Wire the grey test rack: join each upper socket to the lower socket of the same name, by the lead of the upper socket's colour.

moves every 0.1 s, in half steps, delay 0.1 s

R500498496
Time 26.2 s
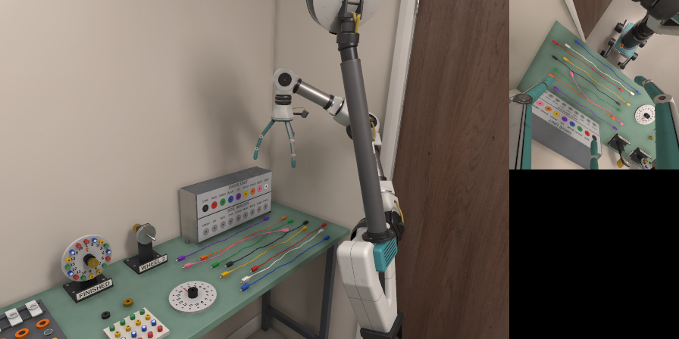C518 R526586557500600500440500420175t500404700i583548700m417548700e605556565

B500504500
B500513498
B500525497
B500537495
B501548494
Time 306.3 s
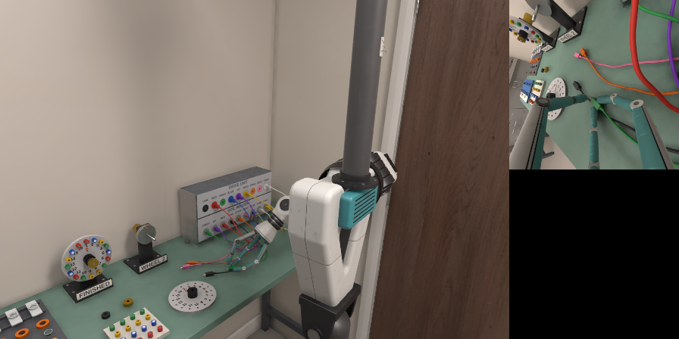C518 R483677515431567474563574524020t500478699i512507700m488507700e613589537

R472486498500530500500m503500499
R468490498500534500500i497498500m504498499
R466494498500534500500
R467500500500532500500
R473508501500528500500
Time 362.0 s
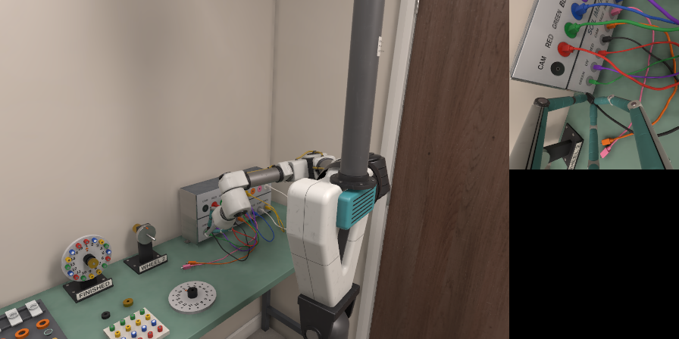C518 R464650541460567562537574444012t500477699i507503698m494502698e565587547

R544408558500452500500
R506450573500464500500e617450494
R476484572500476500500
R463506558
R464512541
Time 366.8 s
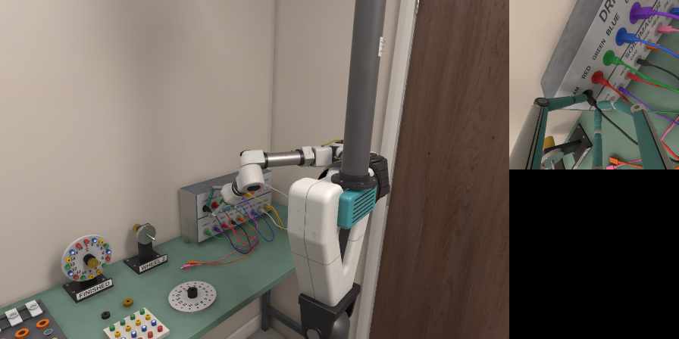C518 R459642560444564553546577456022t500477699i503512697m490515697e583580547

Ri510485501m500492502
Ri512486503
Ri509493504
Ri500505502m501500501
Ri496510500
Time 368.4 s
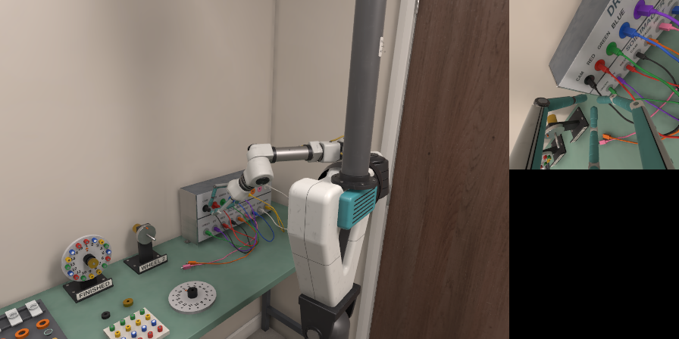C518 R463637548440568541557573462019t500477699i511506700m489506699e590576547

R453526425491428481500
R442534429494426480500
R439544437496426480500e435512508
R439554441498424479500
R443564447500424480500
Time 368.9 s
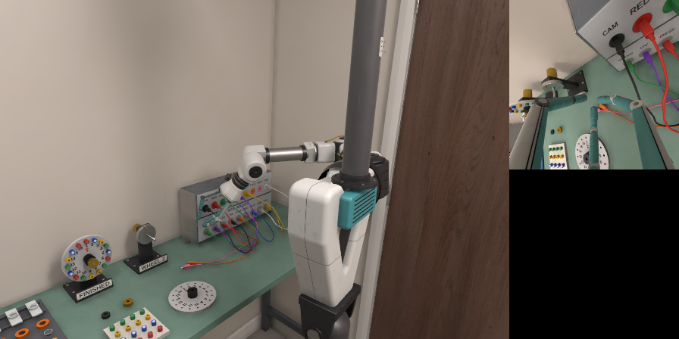C518 R454643531439579507578562492019t500477699i511507700m489506699e584576547

R449572452502426481500
R458576461504432482500
R469574468505440485500
R478574477505454489500
R486570483505468494500
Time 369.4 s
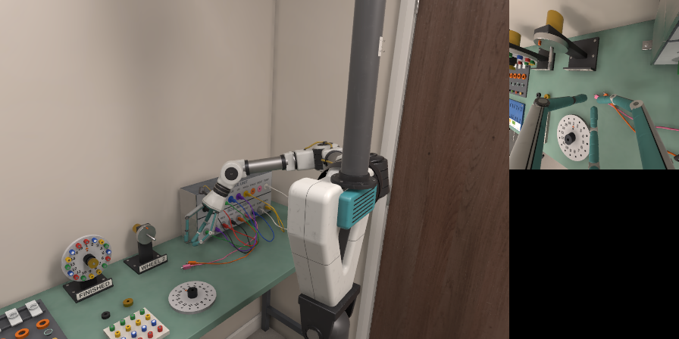C518 R445658521454587481581550532019t500477699i511507700m489506699e566583547

R492560488503482497500
R497546492
R498528495
hold
hold
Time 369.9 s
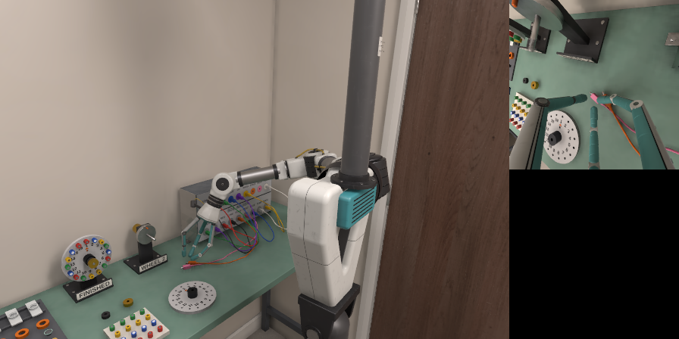C518 R444670519459588477577547544019t500477699i511507700m489506699e560589546

hold
hold
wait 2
R489506491500498500500
R479516484500496500500
R474526479
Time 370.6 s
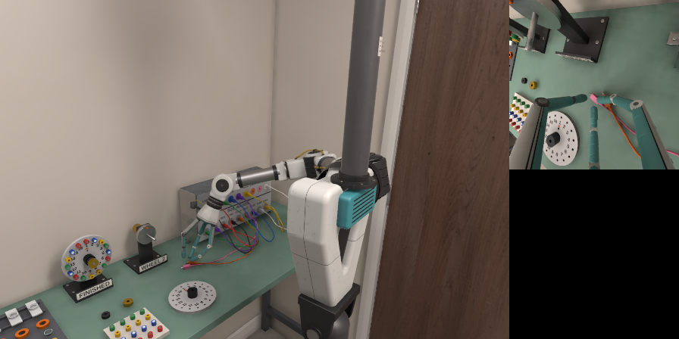C518 R443671519459588477576547544019t500477699i511507700m489506699e560589546

R476530480
R484528486
R493524490
R496516494
R501508494501498498500m500501500
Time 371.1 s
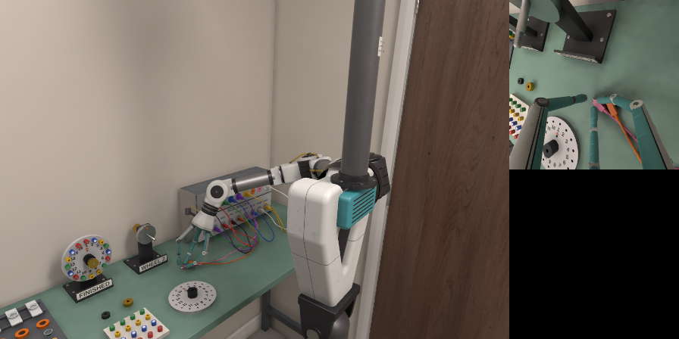C518 R439676516460588476576547545019t500477699i512506700m489506699e555592544

R505500489500494500500
R513494482500488500500i498501499m501502500
R520494472500478500500i497501499
R526494463500468500500i496501499m502502500
R527496460500462500500i496500499m503500500
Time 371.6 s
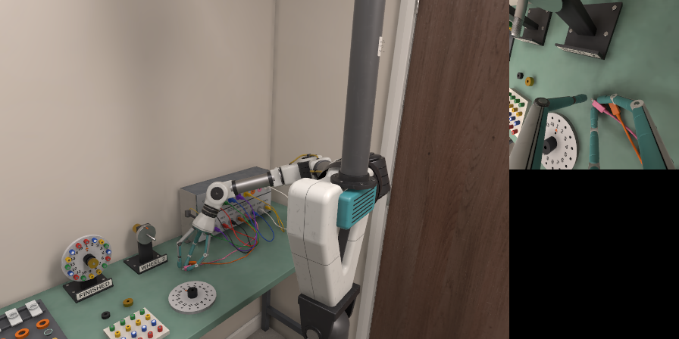C518 R441677513462588473572547551021t500477699i512507699m488508700e555593544

R527498460500460500500m503499499e500500500
R526500463500468500500i496499499m504496499e500502500
R520502470500478500500i496498499m504495498
R514502480500488500500m505494497
R508500488
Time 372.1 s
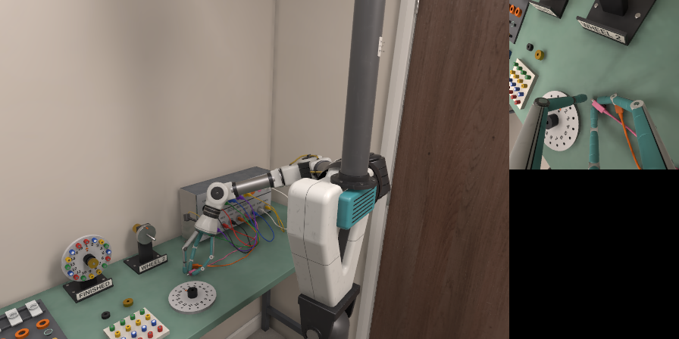C518 R446677506468588465560547565020t500477699i511507699m488506700e555594544

hold
hold
hold
Ri507504500m490506500
Ri513507500m488507499
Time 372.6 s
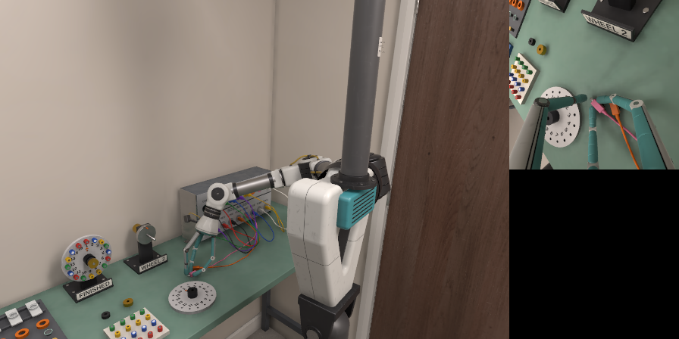C518 R447678505469588465558547566018t500477699i511506699m489503698e555594544

Ri512507499m489506498
Ri505503500m495503500
Ri497499500m501499501
Ri491496501m503498501
Ri488495501m504498501
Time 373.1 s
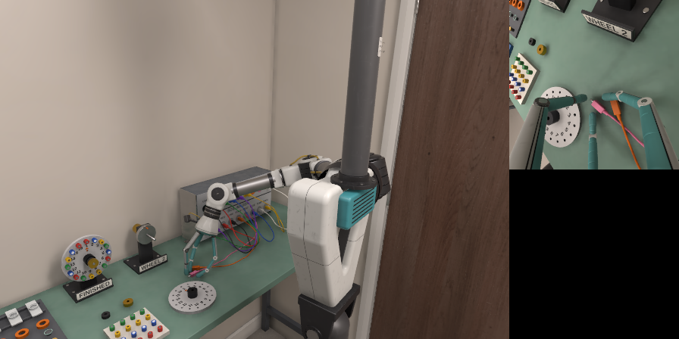C518 R447678505469588465558547566035t500477699i522511699m477510698e555594544

Ri496498500
Ri501500500
Ri505502500
Rm501501500
Rm501502501
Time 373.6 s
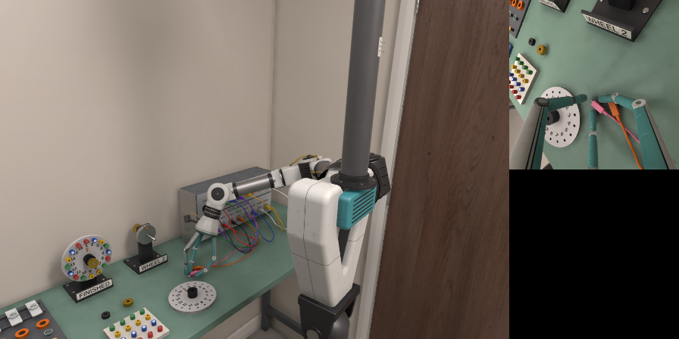C518 R447678505469588465558547566027t500477699i515508700m481508699e555594544

Ri501501500
Ri500501500m501501501
R501496498m501500500
R507486503
R515476511
R523472517499504502500
